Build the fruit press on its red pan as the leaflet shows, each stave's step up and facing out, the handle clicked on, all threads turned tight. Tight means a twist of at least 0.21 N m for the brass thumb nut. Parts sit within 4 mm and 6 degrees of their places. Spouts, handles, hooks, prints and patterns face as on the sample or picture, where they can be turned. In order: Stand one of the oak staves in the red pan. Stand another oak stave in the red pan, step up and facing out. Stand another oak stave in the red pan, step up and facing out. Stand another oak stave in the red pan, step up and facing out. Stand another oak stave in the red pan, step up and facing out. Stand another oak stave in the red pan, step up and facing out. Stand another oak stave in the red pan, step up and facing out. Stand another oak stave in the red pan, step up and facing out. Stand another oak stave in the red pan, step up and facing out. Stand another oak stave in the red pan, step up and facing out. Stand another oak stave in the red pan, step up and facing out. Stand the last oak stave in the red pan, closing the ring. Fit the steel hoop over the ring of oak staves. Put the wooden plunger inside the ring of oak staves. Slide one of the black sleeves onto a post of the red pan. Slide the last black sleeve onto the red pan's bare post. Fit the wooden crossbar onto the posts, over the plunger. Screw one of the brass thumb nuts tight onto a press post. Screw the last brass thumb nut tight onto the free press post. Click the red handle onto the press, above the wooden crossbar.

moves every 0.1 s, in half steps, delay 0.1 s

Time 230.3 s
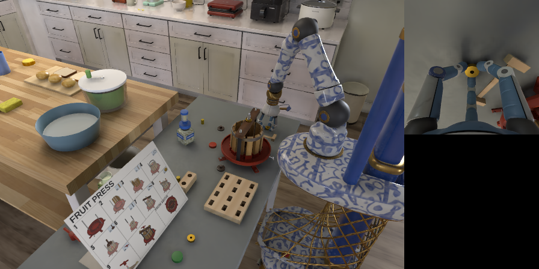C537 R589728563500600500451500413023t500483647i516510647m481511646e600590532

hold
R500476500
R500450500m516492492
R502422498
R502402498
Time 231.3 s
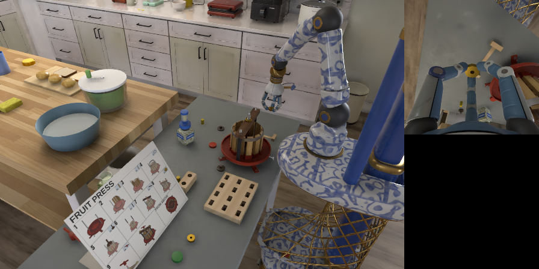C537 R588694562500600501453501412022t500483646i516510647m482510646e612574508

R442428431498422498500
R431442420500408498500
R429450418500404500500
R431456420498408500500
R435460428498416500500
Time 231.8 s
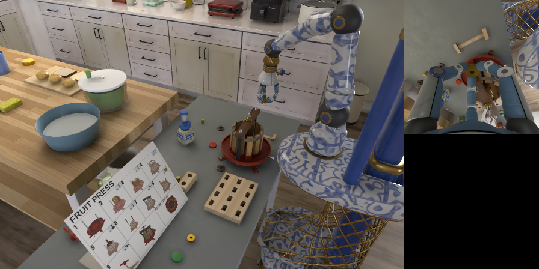C537 R574675545500600501519501402022t500483646i516510647m482510646e619569491

R448470443498434500500
R465486460498454500500
R481506479498474500500
R492520493
R498518498
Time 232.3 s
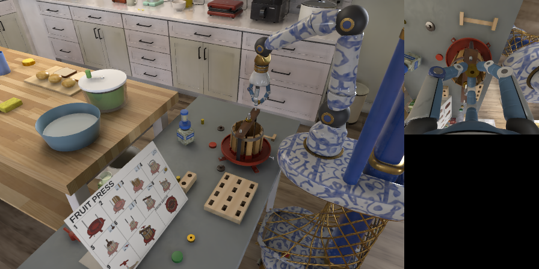C537 R562670532500600500565500424022t500483646i516510647m482510646e619569488

hold
hold
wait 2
R500502502
R502504506
R503504510t500512494i483489490m516492492
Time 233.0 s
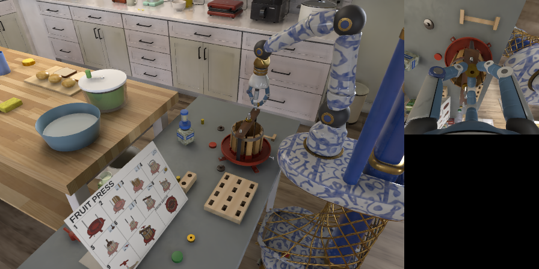C537 R562672532500600500566500425022t500483646i516510647m482510646e618569489

R503504510
R503506510
R502506508
R502508504
R500508500
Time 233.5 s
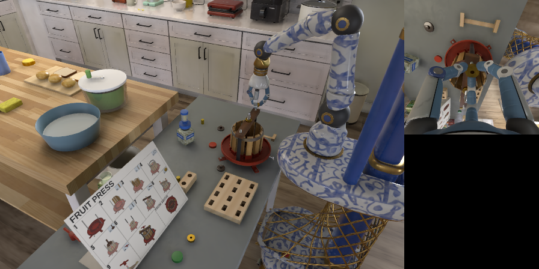C537 R563674534500600500566500425022t500483646i516509647m482510646e617569490

R500510498
R500510498
R500510498
R500512500
R500512500
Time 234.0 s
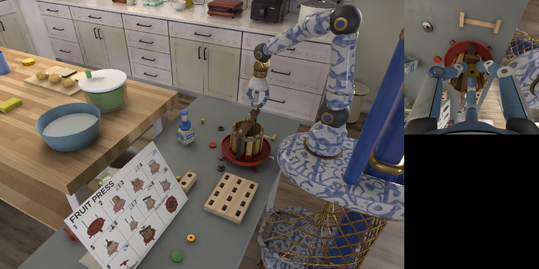C537 R563676534500600500566500425022t500483646i516509647m482510646e616570491

R500510500
R500498500
hold
hold
hold
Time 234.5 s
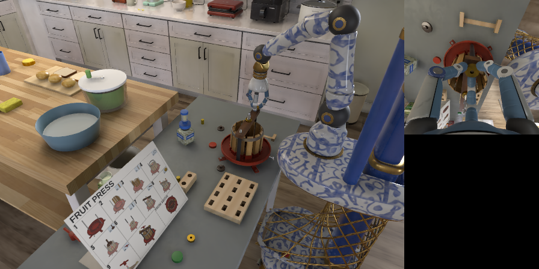C537 R563678534500600500566500425021t500483646i516509646m482510646e616570492

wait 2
R502500500502528500500
R502500500502560500500t500513494i482490490m516492492
R502500500500588500500
R504500502500606500500
R504500502500614500500i481491489
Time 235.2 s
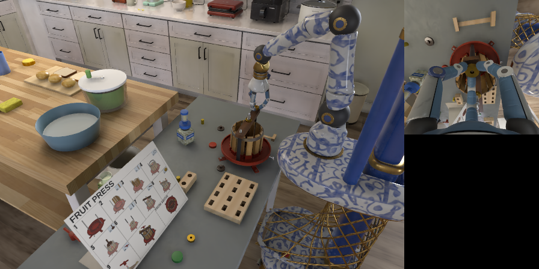C537 R563678534500600501533500406021t500483646i516509646m482510646e616570491

R504500502500616500500
R504500502500618500500
R502500502500618500500
R502500500500616502500
R502500500500616502500
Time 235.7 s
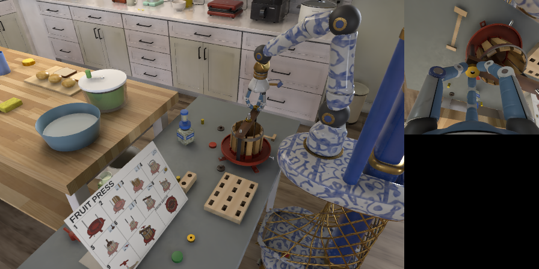C537 R563678534501600501434501425021t500484646i516510646m483511646e616570491

R502500500500616500500
R502500502498618500500m516489492
R502500502500618500500
R502500500500616500500
R502500500500616500500
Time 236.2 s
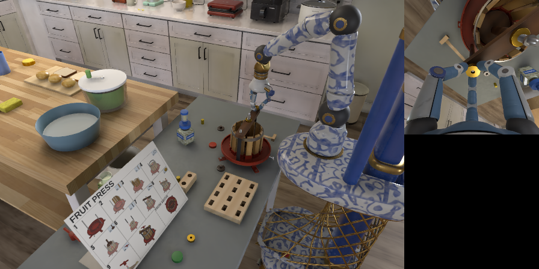C537 R563678534500600500402500521021t500484646i518510647m484511646e616570491

R502500502500618500500i479491489m514489492
R502500502500618500500
R502500502500616500500
R502500502500616502500
R502500502500618502500
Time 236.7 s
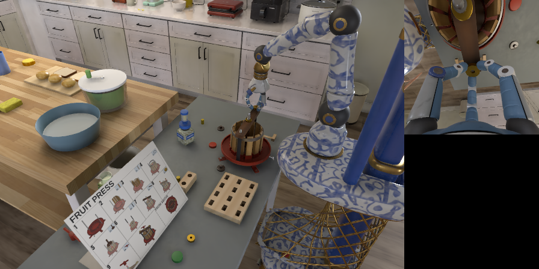C537 R563678533501600500470500595021t500483646i518509647m484510646e616570490

R502500502500618500500
R502502502500616500500t501513494i478492488m513490493
R502500502500616500500
R502500502500618500500
R502500502498618500500
